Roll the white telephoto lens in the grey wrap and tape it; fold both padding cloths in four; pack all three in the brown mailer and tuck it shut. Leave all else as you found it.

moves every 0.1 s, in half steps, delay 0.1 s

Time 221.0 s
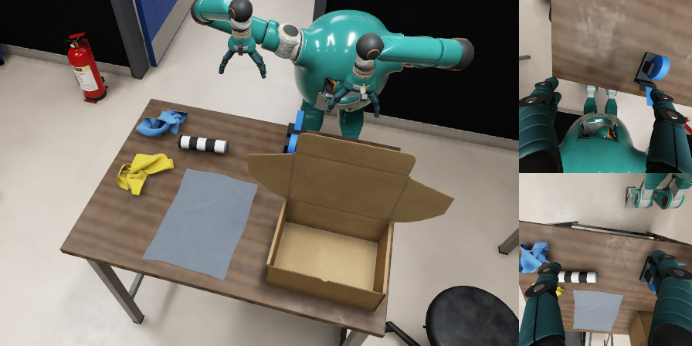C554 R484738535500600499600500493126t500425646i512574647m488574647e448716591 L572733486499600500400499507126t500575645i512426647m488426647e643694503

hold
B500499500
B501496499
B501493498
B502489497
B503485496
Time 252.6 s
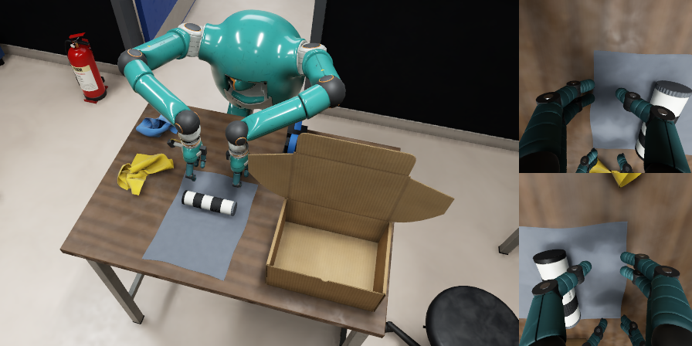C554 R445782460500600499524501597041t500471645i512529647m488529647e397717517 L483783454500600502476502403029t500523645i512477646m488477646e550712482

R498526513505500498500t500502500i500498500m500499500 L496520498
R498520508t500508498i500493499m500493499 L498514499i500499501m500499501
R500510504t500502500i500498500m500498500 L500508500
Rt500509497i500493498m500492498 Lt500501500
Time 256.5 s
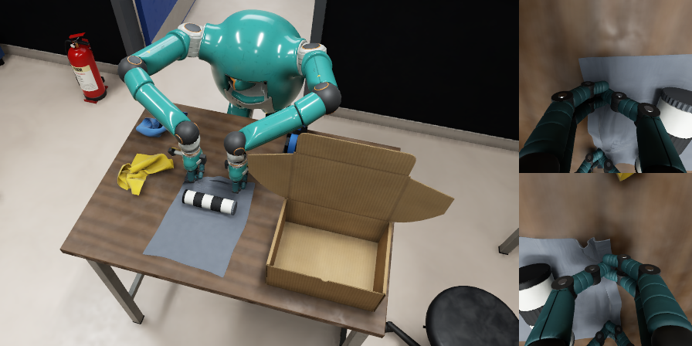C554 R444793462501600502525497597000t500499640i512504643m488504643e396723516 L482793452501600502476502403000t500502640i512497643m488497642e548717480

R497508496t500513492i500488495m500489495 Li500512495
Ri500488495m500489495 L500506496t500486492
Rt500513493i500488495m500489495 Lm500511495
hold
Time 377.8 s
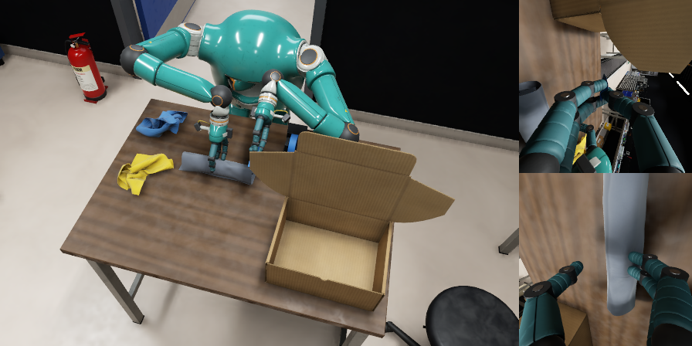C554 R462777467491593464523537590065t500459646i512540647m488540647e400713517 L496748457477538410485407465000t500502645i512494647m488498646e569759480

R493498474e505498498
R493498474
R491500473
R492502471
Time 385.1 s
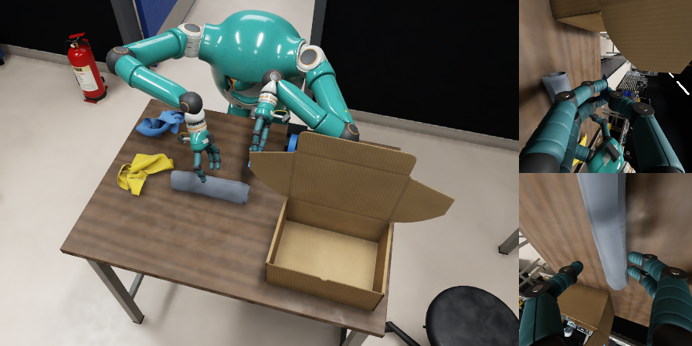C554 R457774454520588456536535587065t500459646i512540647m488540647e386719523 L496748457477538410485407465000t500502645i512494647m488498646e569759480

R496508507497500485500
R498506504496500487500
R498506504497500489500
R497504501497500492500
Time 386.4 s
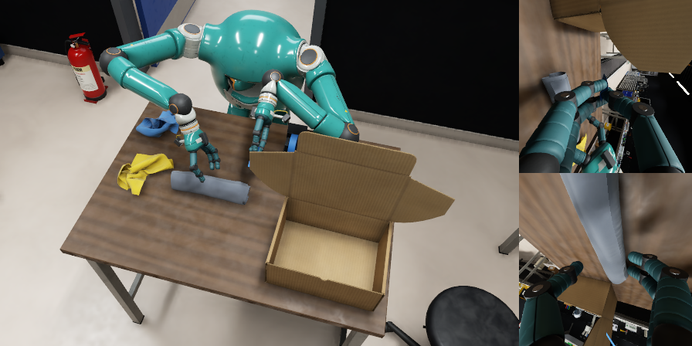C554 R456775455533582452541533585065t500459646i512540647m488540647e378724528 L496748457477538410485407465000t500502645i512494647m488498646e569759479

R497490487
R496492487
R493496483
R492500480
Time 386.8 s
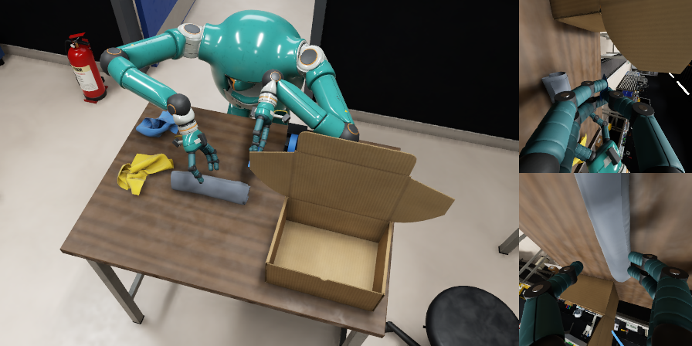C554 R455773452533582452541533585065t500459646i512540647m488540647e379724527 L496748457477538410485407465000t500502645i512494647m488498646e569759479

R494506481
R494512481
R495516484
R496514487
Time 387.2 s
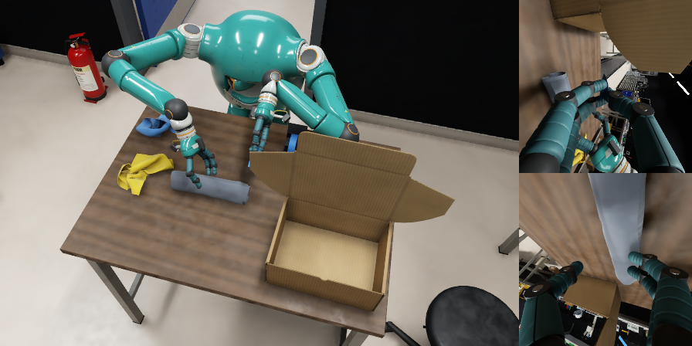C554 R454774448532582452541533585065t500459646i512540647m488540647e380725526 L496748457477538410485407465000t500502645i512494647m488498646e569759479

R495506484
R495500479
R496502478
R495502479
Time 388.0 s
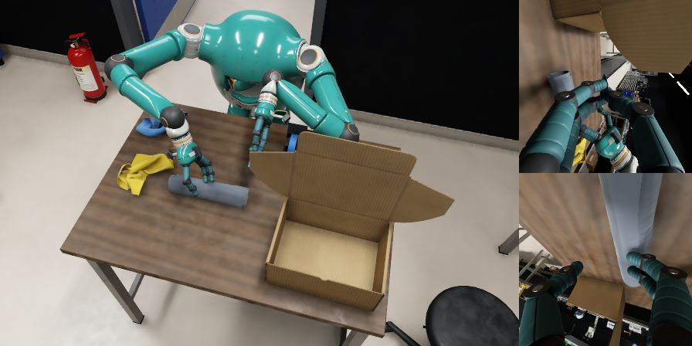C554 R452775441533582453541533585063t500459646i512538646m488540647e382727523 L496748457477538410485407465000t500502645i512494647m488498646e569759479

R497504496i500504501
hold
Ri500504501
R500506500i500504501
Ri500505500
L493506501499500502500e498496499
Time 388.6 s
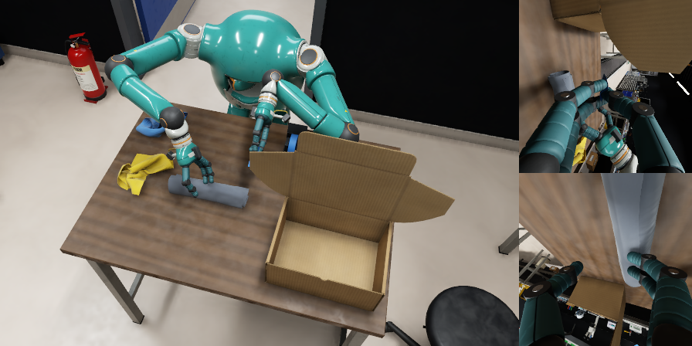C554 R452774440533582453541533585064t500459646i512539647m488540647e383727523 L496748457477538410485407465000t500502645i512494647m488498646e569759479

L486512502e495492497
L476516499496498503500e489488495
Ri500505501 L466520496495498504500e481486493
L463522497497500505500e479486493
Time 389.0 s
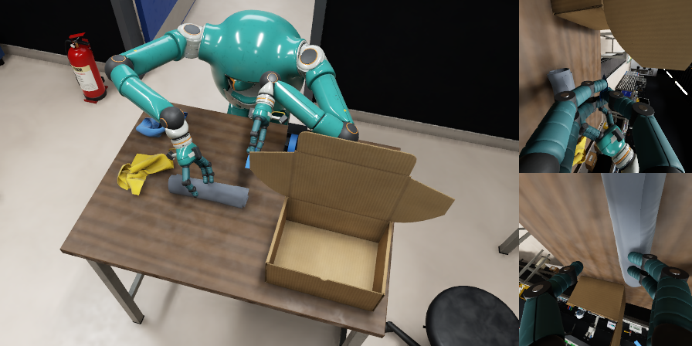C554 R452774440533582453541533585064t500459646i512540646m488540647e383727523 L493750458477536410487407466000t500502645i512494647m488498646e568757479

L463524497497500505500e479486493
L463522497497500505500e479484493
L463522497498500504500e474484493
L471518499496500503500e475488496
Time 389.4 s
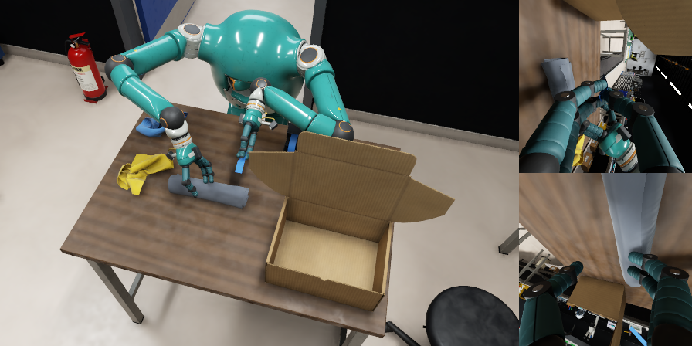C554 R452774440533582453541533585065t500459646i512540647m488540647e383727523 L485755457476533409491406469000t500502645i512494647m488498646e563754477

L479514498e484492496
L490508497499500502500e492494498
Re499498502
hold
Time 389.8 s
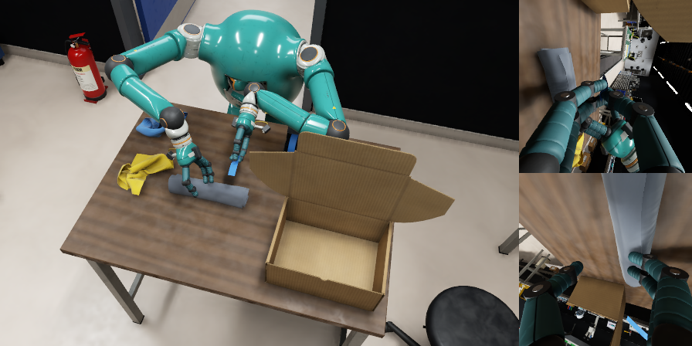C554 R452774440533582453541533585065t500459646i512540647m488540647e383727523 L480758456476531408492405470000t500502645i512494647m488498646e560752476

hold
hold
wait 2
L499502497
hold
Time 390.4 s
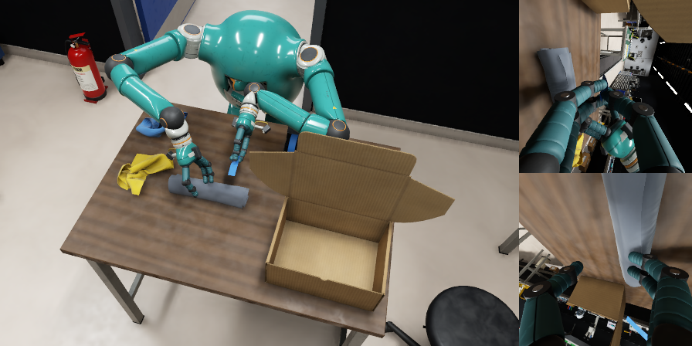C554 R452774440533582452541533585065t500459646i512540647m488540647e383727523 L480758456476531408492405470000t500502645i512494647m488498646e560752476

hold
L500500500
hold
L498502499
Ri500503501 L494508499e496494500
L489514499497500501500e494484499
L487518498e492472498
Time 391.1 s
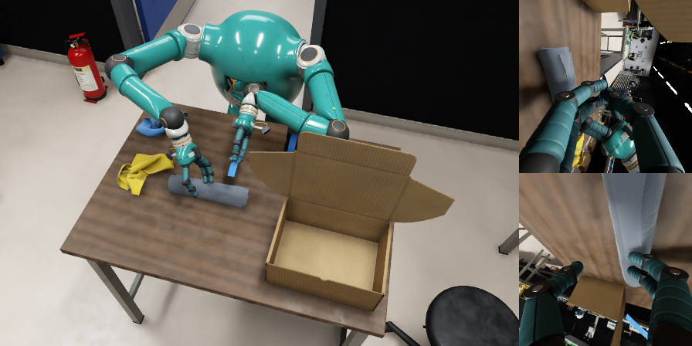C554 R452774440533582453541533585065t500459646i512540647m488540647e383727523 L480758456476531408492405470000t500502645i512494647m488498646e559752476

L484526496495500502500e487458495
Ri500504500 L479534496495500502500e478438495
L478536495495500502500e465426498
L477534497495500502500e454428501
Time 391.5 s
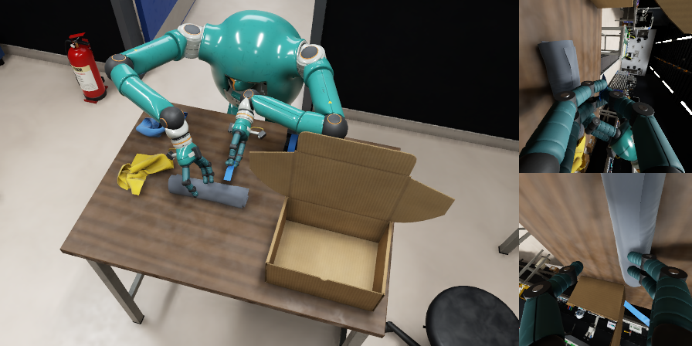C554 R452774440533582453541533585064t500459646i512539647m488540647e383727523 L476764456476527407493404474000t500502645i512494647m488498646e556743475

L479534496495500502500e453442503
L481528497e454456506
L487524498497500501500e461468505
L490516497e473482504
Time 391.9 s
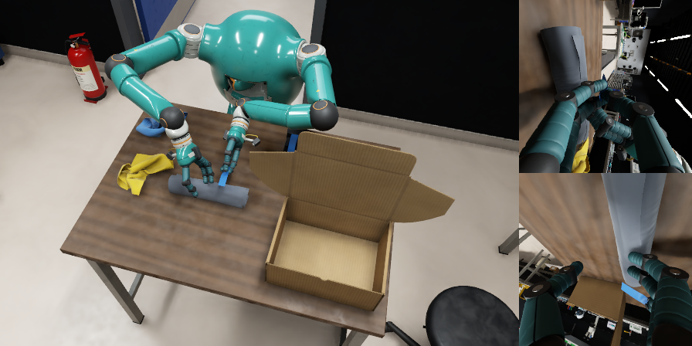C554 R452774440533582453541533585064t500459646i512540646m488540647e383727523 L471771455475522406495402479000t500502645i512494647m488498646e546730476

Ri500504501 L495510497e485492503
L498504499500500500500
hold
hold
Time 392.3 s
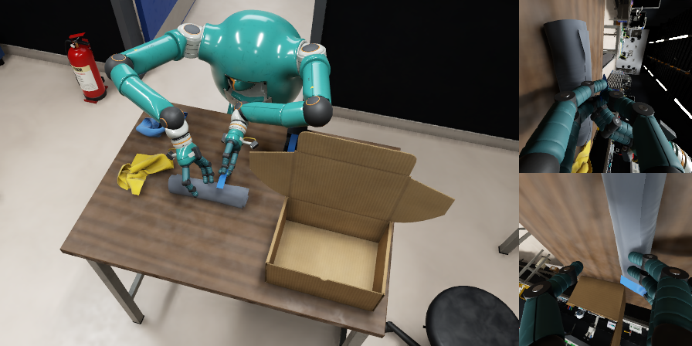C554 R452774440533582453541533585064t500459646i512540647m488540647e383727523 L470773454475521405495402480000t500501645i512494647m488498646e543728477

hold
L500504500
L498508499
L498510499e491498500
L498510499e492494503
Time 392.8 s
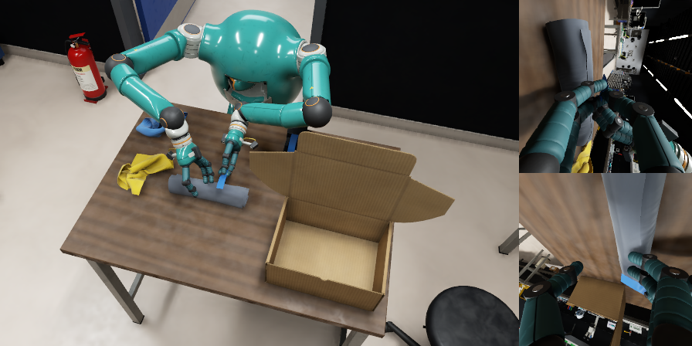C554 R452774440533582453541533585064t500459646i512540647m488540647e383727523 L470774454476521405495402480000t500501645i512494647m488498646e542728476

L497510501e487492503
L497514501e488498501
L495514502e487502500
L493514501e483502502
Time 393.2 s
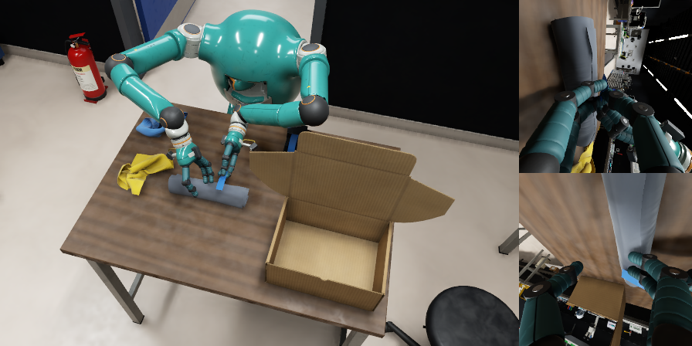C554 R452774440533582453541533585065t500459646i512540647m488540647e383726523 L469776455475521405495402480000t500501645i512494647m488498646e540727477

L486510502e479498502
L481508502e476496503
L483504502e471490508
Ri500505500 L483502502e474486507
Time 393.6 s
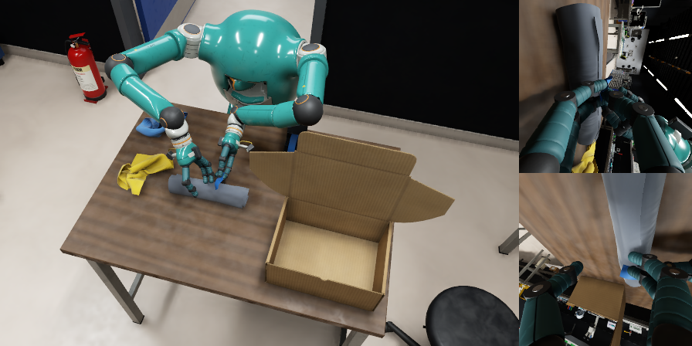C554 R452774440533582453541533585064t500459646i512540647m488540647e383726523 L466778455475521405495402480000t500501645i512494647m488498646e535727477

L484500505e476486508
L485500503e478486507
L487502503e481490506
L490498502e479484510
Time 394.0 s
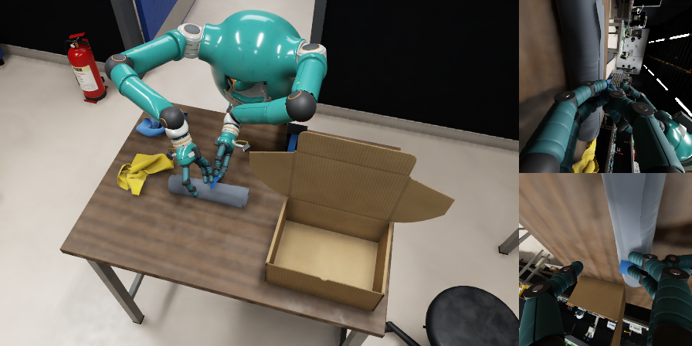C554 R452774440533582453541533585064t500459646i512540646m488540647e383727523 L463779456475521405495402480000t500501645i512494647m488498646e530724479

L492502503e486488506
Ri500504501 L495500502e487486507
Ri500504501
hold
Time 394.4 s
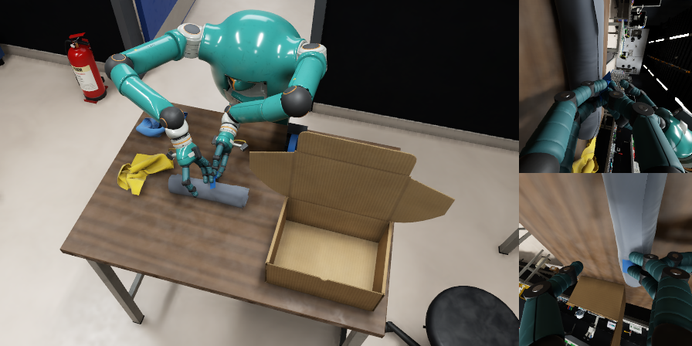C554 R452774440533582453541533585065t500459646i512541646m488540647e383726523 L461778456475521405495402480000t500501645i512494647m488498646e526721480

hold
R500508500502498501500
R501508498503498504500i500503501
R503508499504498505500
R501508498505498507500
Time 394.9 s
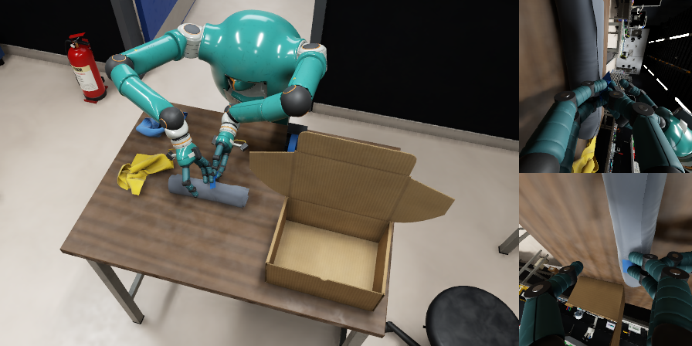C554 R452774440533582454540532586065t500459646i512540646m488540647e384727523 L461778456475521405495402480000t500501645i512494647m488498646e526721481

R502508496509498509500
R504508497511498510500
R503510495510498512500
R503510495511496513500i500504501
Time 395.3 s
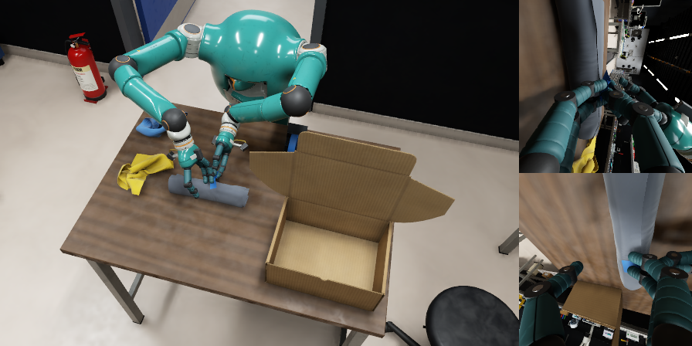C554 R452775440529586459537530588064t500459646i512540647m488540647e388726520 L462778456475521405495402480000t500501645i512494647m488498646e526721481

R502510496513496514500
R502510496512496515500
R504510497512496515500
R504510497511498514500
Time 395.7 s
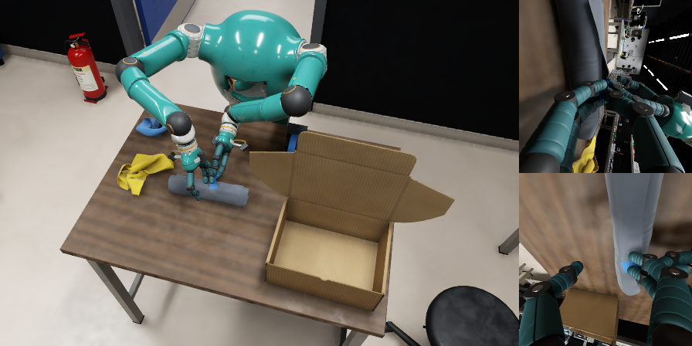C554 R453776439522592468532524592065t500459646i512541647m488540647e395724516 L462778456475521405495402480000t500501645i512494647m488498646e526721481

R502510496510498516500
R502510496510498516500i500502500
R502512496511500517500
R502512496511500517500
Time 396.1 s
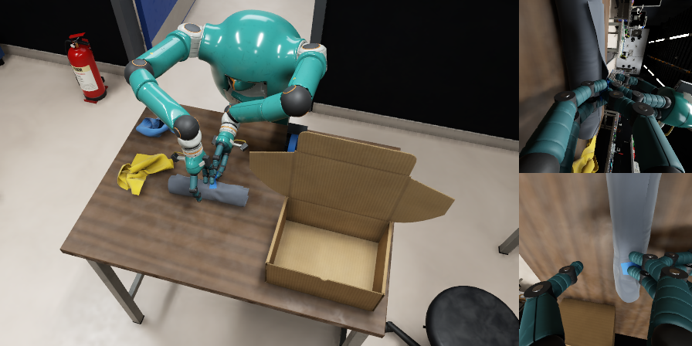C554 R454776439512596476528519594065t500459646i512541647m488540647e403723512 L462778456475521405495402480000t500501645i512494647m488498646e526721481

R502510496510498516500
R502508496507498517500
R501508498505500516500
R500508500503500515500
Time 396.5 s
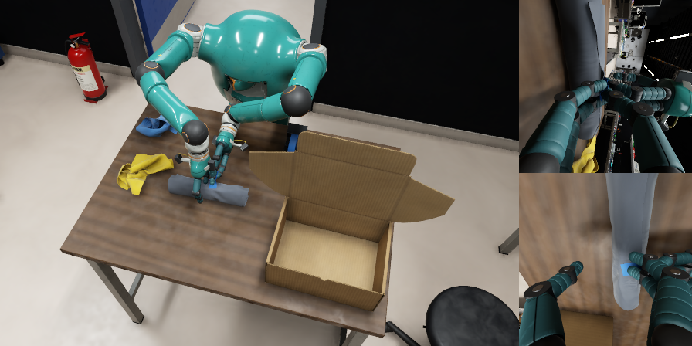C554 R454777438503599484526515595065t500459646i512541646m488540647e412723509 L462778456475521405495402480000t500501645i512494647m488498646e526721481

R500506500502500514500
R501506498501500512500i500501500
R501508498500500509500
R498508499499500506500
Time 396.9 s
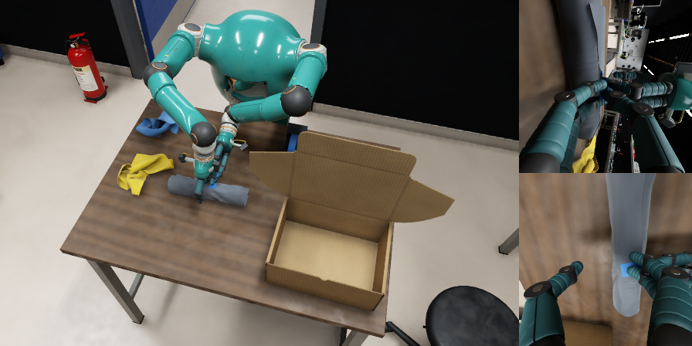C554 R455777438493599486524515596065t500459646i512542647m488539646e418722508 L462778456475521405495402480000t500501645i512494647m488498646e526721481

R498508499500500504500i500499500
Rm500501501
hold
Ri500499500m500502501
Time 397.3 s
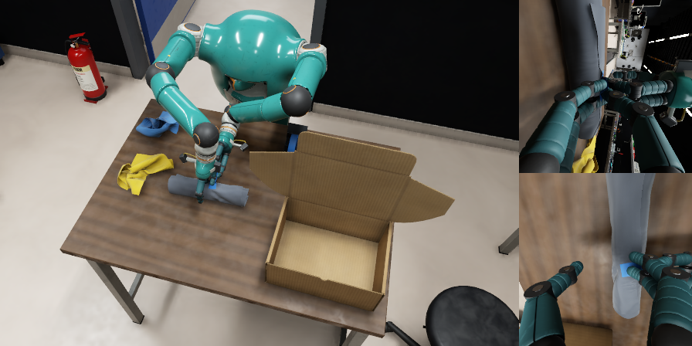C554 R455777438490599487524515596064t500459646i512541647m488539646e420722508 L462778456475521405495402480000t500501645i512494647m488498646e526721481

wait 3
Lt500489494i500511495m500508496
Rm500503501 Lt500498497i500505497m500501498e493490505
Lt500507500i500498499m500494500
Lt500511500i500495499m500491500
Lt500512501i500493500m500491501
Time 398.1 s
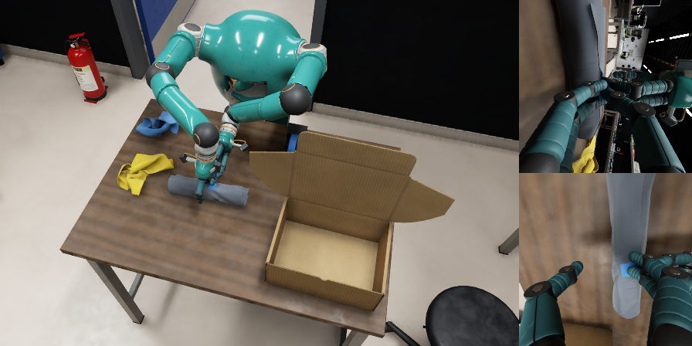C554 R455777438490599487524515596064t500459646i512541647m488539646e420722508 L461778456475521405495402480000t500503644i512494647m488496646e525720481

Lt500510501i500494500m500494501
Lt500509502i500496500
L499500497m500498501
Rm500504502 Lt500511503i500496500m500495501e496496503
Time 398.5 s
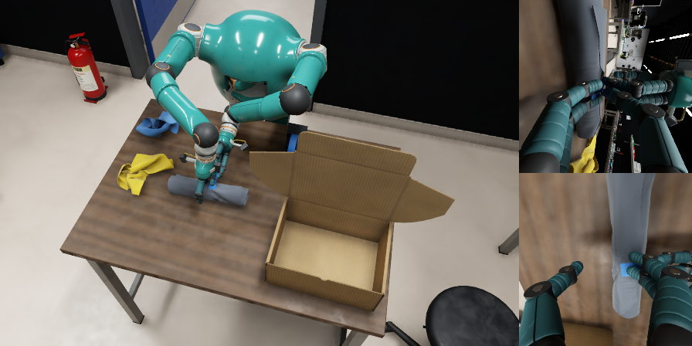C554 R455777438490599487524515596064t500459646i512541647m488539646e420722508 L461778457475521405495402480005t500510644i512488647m488488646e525720481

Lt500512503i500496500m500495500e492484507
Rm500505501 Lt500515502i500493499m500491499
L499500497t500515502i500494499m500492499
Rm500506500 Lt500515502
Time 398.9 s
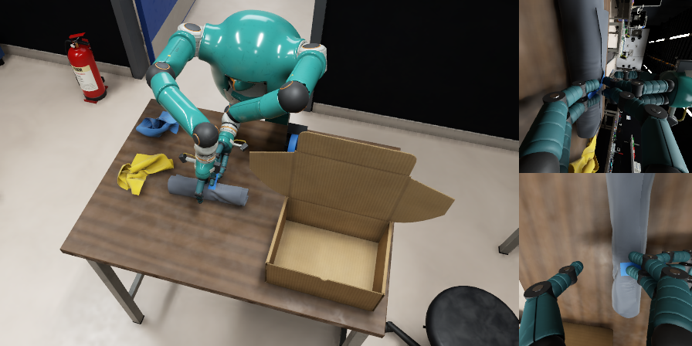C554 R455777438490599487524515596064t500459646i512540647m488538648e420722508 L462779457475521405495402480013t500514644i512483647m488485647e524718482

hold
Rm500507500 Lt500512503
Lt500511504i500501501m500500501
Rm500507499 Lt500511504i500502501m500501501
Lt500511504m500502500
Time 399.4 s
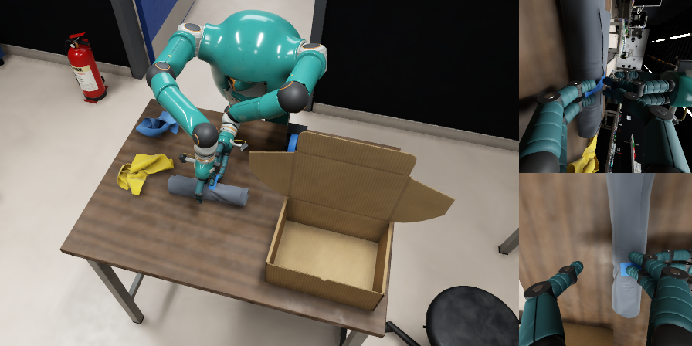C554 R455777438490599488524515596064t500459646i512540647m488538648e420722508 L462779457475521405495402480025t500520644i512478646m488478646e524718482

Rm500508499 Lt500511504i500503500m500503500
hold
Lt500511504i500502500m500503500
Rm500509500 Li500502500
Rm500510500
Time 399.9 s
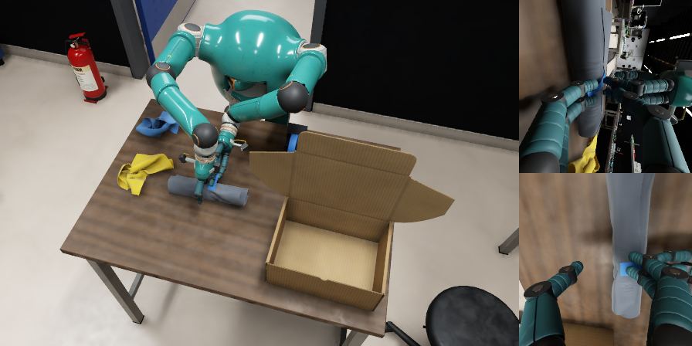C554 R454777438490599488525515596063t500459646i512540647m488538647e420722507 L462779457475521405495402480021t500520645i512481647m488481647e524718482

Lt500511503
Rm500511499 Lm500501500
Lt500510503
Rm500511499 Li500501499
Rm500512500 Lm500499500
Rm500512500 Li500500499m500499500
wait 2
Rm500512500 L500498496t500510502e498490504
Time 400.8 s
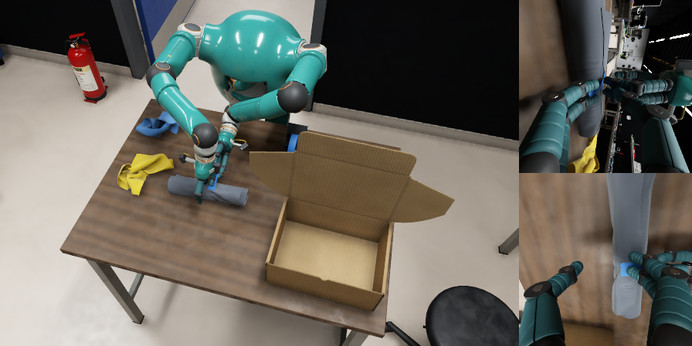C554 R454777437490599487525515596064t500459646i512540647m488539647e420722507 L462779457475521405495402480019t500519646i512483646m488482647e524718482

L500498500e492486507
Rm500512500 L502498505t500509502e488482510
L504498509e488484510
L505498512t500507502i500499501e492490507
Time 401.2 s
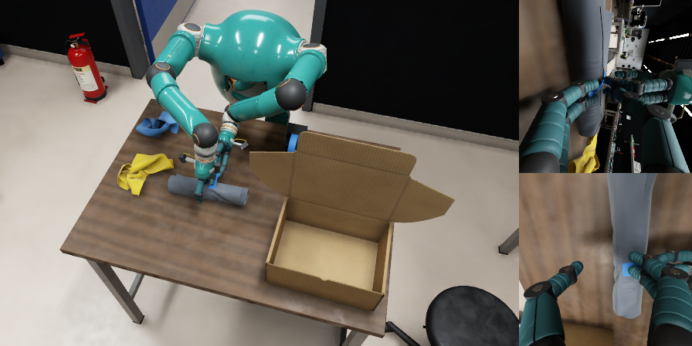C554 R454777438490599487524515596065t500459646i512540647m488541647e420722508 L462779458475521405495402480021t500520646i512483646m488482647e522716483

Rm500507500 L504498513t500505502
Rm500503500 L503500515t500502501
Rm500499501 L503502515t500499500
Rm500495501 L503502513t500495499
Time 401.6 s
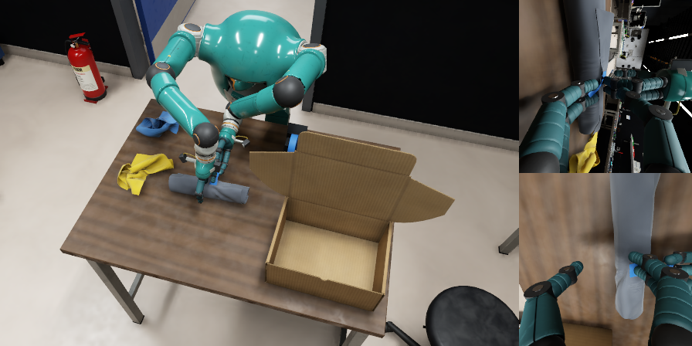C554 R455777438490599488524514596070t500459646i512540647m488551646e420722508 L463778462475520405495402480027t500526648i512481647m488482647e520715484

Rm500491501 L503502508t500494498i500501499
Rm500488501 L502502505t500495498
Rm500485501
Rm500484501 Li500501500
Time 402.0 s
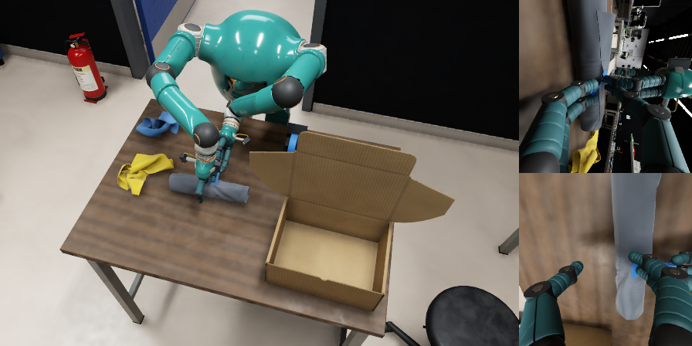C554 R455777438490599488524514596070t500459646i512540647m488551646e420722508 L463779464475521405495402480022t500521646i512482647m488482647e519716484

Rm500487501 Lt500499500
Rm500493501
Rm500497501
Rm500500501 Li500499500
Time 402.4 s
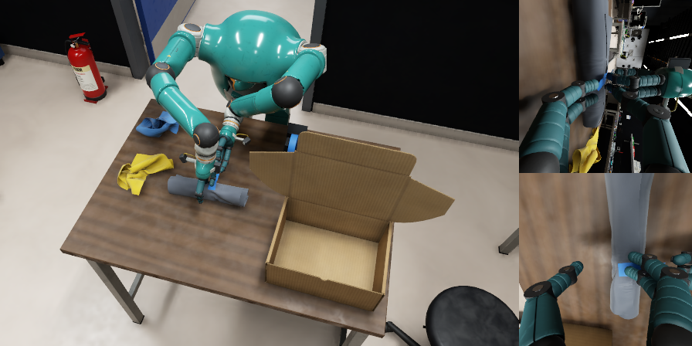C554 R455777438490599487524515596062t500459646i512540647m488536646e420722508 L463779464475521405495402480020t500520646i512483647m488482647e519716484

Rm500502501
Rm500503501
Ri500501500m500504501
Rm500505501
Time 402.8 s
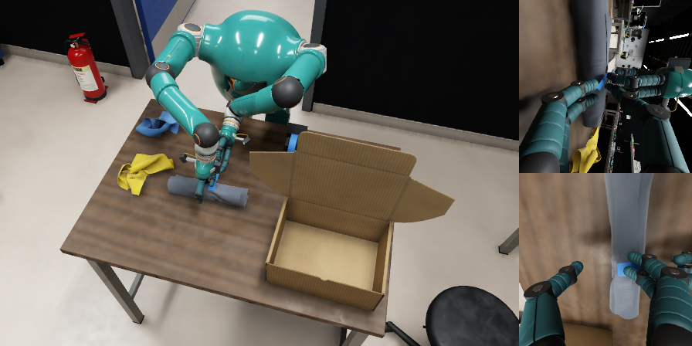C554 R455777438490599487524515596061t500458646i512539647m488534646e420722508 L463779464475521405495402480020t500519646i512482647m488482647e519716484

Rm500506501
Rm500507501
hold
Rm500506501
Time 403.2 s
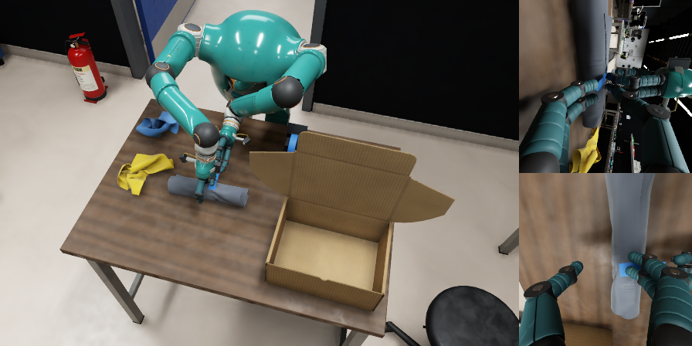C554 R455777438490599487524515596063t500458646i512540647m488537646e420722508 L463779464475521405495402480020t500519646i512482647m488482647e519716484

Rm500506501
Rm500506501
hold
Rm500506501
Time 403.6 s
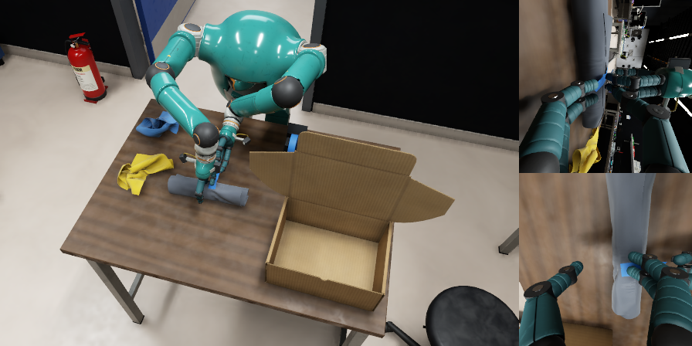C554 R455777438490599487524515596064t500458646i512540647m488539646e420722508 L463779464475521405495402480020t500519646i512482647m488482647e519716484

hold
hold
hold
Rm500505502
hold
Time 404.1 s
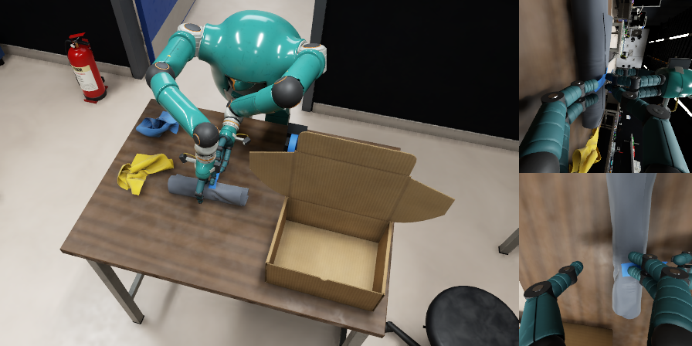C554 R455777438490599487524515596065t500458646i512540647m488541646e420722508 L463779464475521405495402480020t500519646i512482647m488482647e519716484

hold
Rm500504501
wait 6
Rm500503500
hold
hold
L500496500t500498500i500501500m500502500
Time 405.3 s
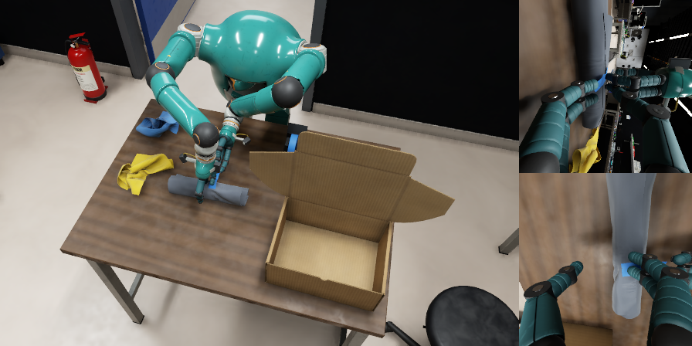C554 R455777438490599487524515596065t500458646i512540647m488540646e420722508 L463779464475521405495402480020t500519646i512482647m488482647e519716484

R497508496 L500494500501500498500t500495498i500504499m500504499
R496508494 L502490501503500499500t500499500i500501500m500501500
R497508492 L502486501503500499500t500496499i500503499m500503499
R497508489m500503501 L502484501503500499500t500498500i500502500m500503500
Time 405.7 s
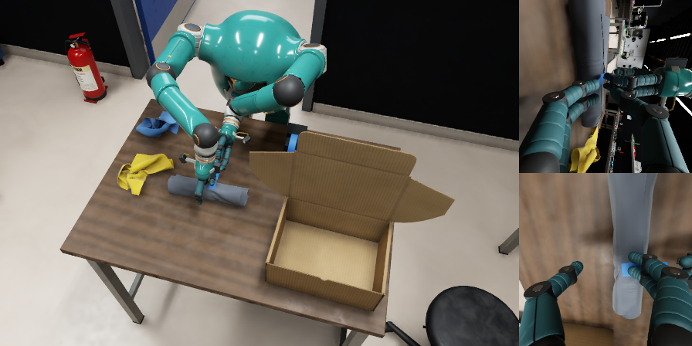C554 R455777437490599487524515596065t500458646i512540647m488541646e420722507 L464777464475522405495402479015t500516645i512484646m488484646e520714485

R495510488 L502484501503500499500t500496500i500504500m500504500
R496510487 L501486498504500500500t500497501m500504501
R496510487m500500501 L500488496505500498500t500497501i500504501m500504501
R496510487 L498490490t500496500i500504500m500505500e513482502
